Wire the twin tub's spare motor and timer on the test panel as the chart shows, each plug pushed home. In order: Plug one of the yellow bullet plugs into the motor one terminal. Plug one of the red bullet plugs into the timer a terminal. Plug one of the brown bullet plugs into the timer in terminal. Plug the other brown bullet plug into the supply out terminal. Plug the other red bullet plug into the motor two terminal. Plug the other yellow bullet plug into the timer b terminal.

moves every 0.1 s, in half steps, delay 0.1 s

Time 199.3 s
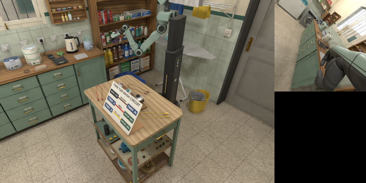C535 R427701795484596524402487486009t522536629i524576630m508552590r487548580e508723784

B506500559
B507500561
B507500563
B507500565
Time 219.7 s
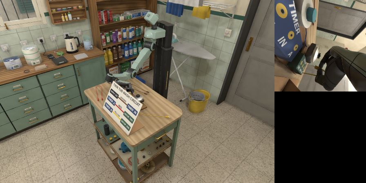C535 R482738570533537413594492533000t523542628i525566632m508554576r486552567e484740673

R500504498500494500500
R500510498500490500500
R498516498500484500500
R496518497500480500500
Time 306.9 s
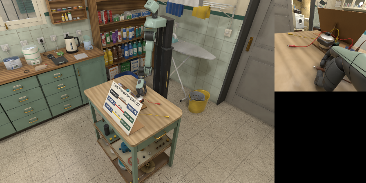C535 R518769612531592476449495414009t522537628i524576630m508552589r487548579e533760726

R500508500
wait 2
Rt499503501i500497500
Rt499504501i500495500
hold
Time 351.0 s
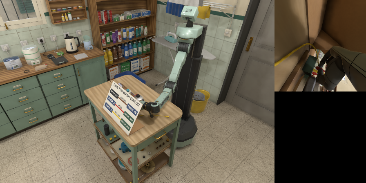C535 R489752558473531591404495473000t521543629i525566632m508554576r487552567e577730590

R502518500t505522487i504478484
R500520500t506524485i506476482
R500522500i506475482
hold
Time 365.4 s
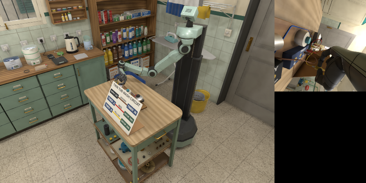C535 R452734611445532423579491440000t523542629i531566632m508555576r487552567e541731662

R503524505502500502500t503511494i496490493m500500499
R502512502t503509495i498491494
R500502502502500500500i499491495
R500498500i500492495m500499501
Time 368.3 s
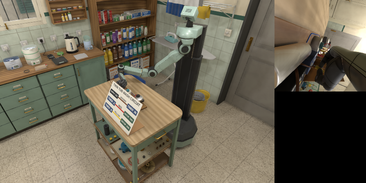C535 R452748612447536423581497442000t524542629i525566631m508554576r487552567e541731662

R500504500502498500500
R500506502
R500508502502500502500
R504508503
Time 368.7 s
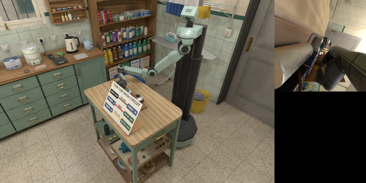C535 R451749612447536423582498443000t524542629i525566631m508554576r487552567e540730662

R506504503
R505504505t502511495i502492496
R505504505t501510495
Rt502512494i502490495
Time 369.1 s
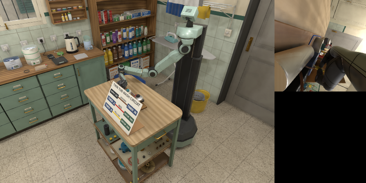C535 R452750613447536423582499442000t524542629i525566631m508554576r487552567e541731662

Rt502513493i502488493
Rt503515492i502486492
Rt503517490i503485490
Rt503518489i502482488
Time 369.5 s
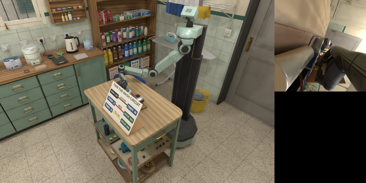C535 R453750613447536423582499443000t524543628i527567632m508554576r487552567e542732662

Rt503519489
Rt504515491i503486491m500501499
Ri503485491
Rt503517490i503484489
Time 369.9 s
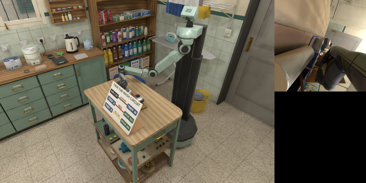C535 R453750613447536423582499442000t523543629i525566632m508554575r487552567e542732662

Ri503484490
hold
Rt504518489i504483489m500499501
Rt503515491i503486491
R500504500t503512493i502489493m500500499r500500499
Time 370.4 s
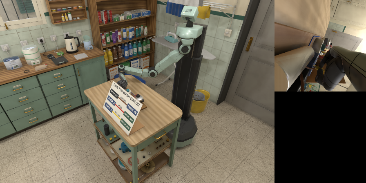C535 R453750613447536423582499442000t523543629i524566632m508554575r487552567e542732662

R500508502t503514492i503487492m500500499
R500512502t504517490i504484490
R500512500t504519489i503482488m500500501r500500501
Rt504520488i502479486
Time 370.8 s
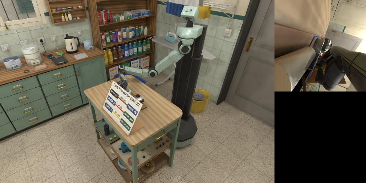C535 R453751613447536423582499442000t523543628i525567632m508554575r487552566e542732662

R500506500t505523486i505478485
Ri505477484
hold
hold
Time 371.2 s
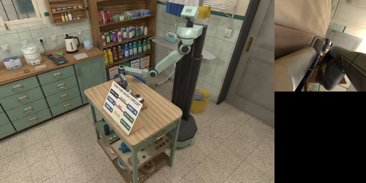C535 R453752613447536423582499442000t523543628i524567632m508554576r487552567e542732662

hold
R500510500
R500514500
R500516500
R498520500
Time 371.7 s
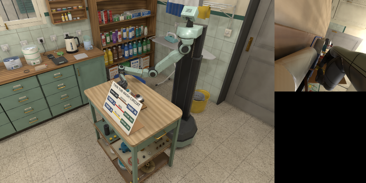C535 R453752613447535423582499443000t523543628i524567632m508554576r487552567e542732662

R498524502
R498524502
Rt504522487i506476483
hold
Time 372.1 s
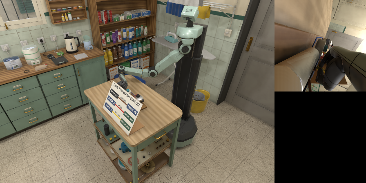C535 R453753613447535423582499443000t522544628i524567632m508554576r487552567e541731662

Rt504523486i506475482
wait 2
R500510500
R500504500
R500500500
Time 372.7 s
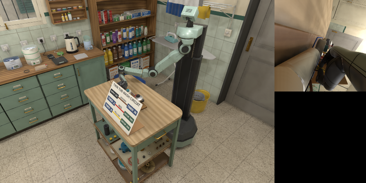C535 R453754613447536423582499442000t521544628i524567632m508554576r487552567e542732662

R502498500
hold
Rt504522487i505478484
R500498500t504521488i505478485
Rt503517491i504481488m500500499r500500499
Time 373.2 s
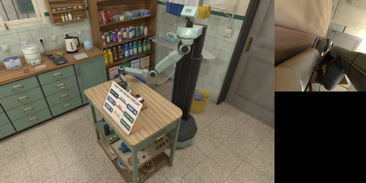C535 R453754613447536423582499442000t522543629i525566632m508554576r487552567e542732662

Rt502513493i503485491
R500498500t502512494i503487492
R500498500
R500498500t501514492i501485490m500500501
Rt501517490i497482488r500500501
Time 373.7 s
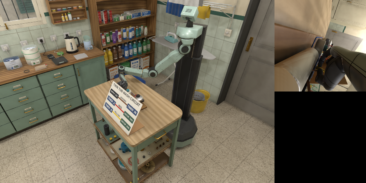C535 R453753613447536423582498443000t523542629i531566633m508554575r487552567e542732662

Rt503520488i499481486
Rt505521487i503479485
Rt505524486i504477484
Rt505525485i506476483
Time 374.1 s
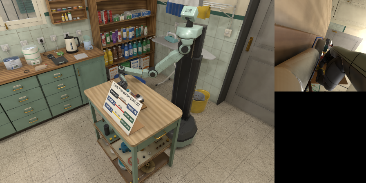C535 R453753613447536423582498442000t521543629i525566632m508554576r487552567e542732662

R500500500
hold
hold
hold
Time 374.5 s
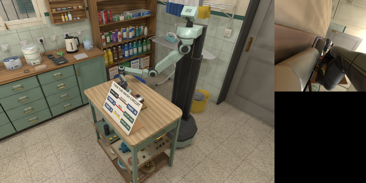C535 R453753613447536423582499442000t522543629i524566632m508554576r487552567e542732662

Rt504524485i505477483
Rt502512494i503488493
Rt500499500i500499500
R502500500i499500500
Ri498501500
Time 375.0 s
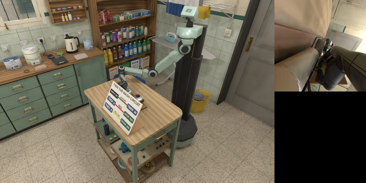C535 R453753613447536423582499442000t522542629i526566633m508554576r487552567e542732662

Rt500499500i499502500
Rt500498500i499502500
Rt500494500i499506499m500500501r500499501
Rt500493499i499509498m500499506r500498506
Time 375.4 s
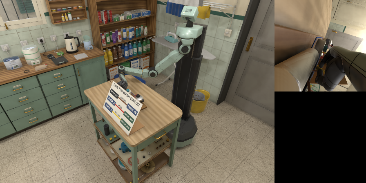C535 R453753613447536423582499442002t522540629i524568633m508554576r487552567e542732662

Rt500496499i499506498m500498509
R500500500t500500499m500498509r500499507
Rt500502500m500500507r500499506
Rm500500504r500499505
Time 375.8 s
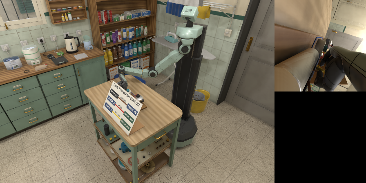C535 R453753613447536423582499442009t522536628i524576631m508552585r487550575e542732662

Rm500500503r500499503
Rm500500502
R500498502r500500501
R502496502
R503490505
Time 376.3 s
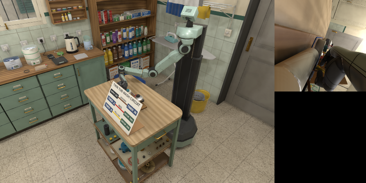C535 R453753613447536423582499442008t522537629i523576631m508552589r487548579e542732662

R507484507
R510476512502502498500
R514466516505506497500
R515452522507510497500
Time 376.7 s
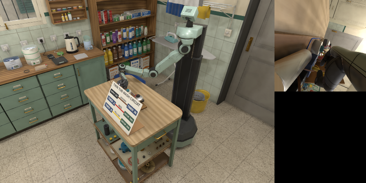C535 R455749615446538425581499441008t522537629i523576631m508552589r487549580e543733663

R520440527509514495500
R522430528511516494500
R526424528513520492500
R524422530515522492500
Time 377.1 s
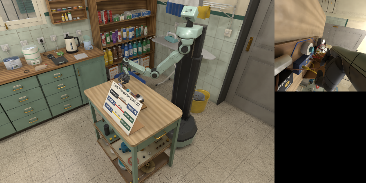C535 R459735622439546435573501432008t522537629i523576631m508552589r487549580e547737664

R522426528515522492500
R519438523513518492500
R515450518511514494500
R510464514509510495500
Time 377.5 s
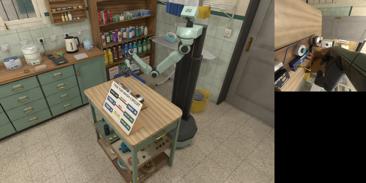C535 R464720628433556451561505421008t522537629i523576631m508552589r487549580e547736666

R507476507505508497500
R504486503502504498500
hold
hold
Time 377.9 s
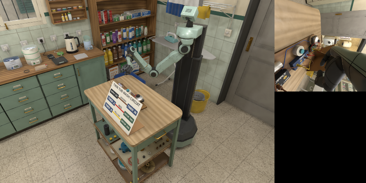C535 R465715630432559457557507418008t522537629i523576631m508552589r487549580e545734666

R500500500
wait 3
R500502502
hold
hold
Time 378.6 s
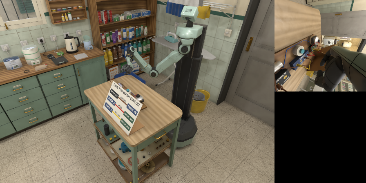C535 R465716630432559457558506419008t522537629i523576631m508552589r487549580e545734666

hold
hold
hold
hold
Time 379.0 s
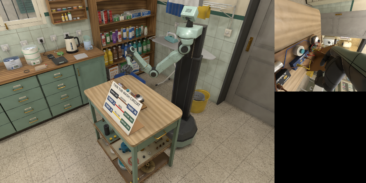C535 R465716630432559457558506419008t522537629i523576631m508552589r487549580e545734666

hold
hold
hold
hold
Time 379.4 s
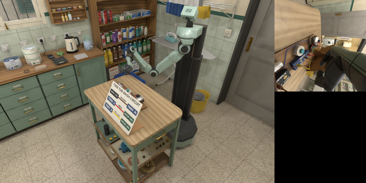C535 R465716630432559457558506419008t522537629i523576631m508552589r487549580e545734666

done
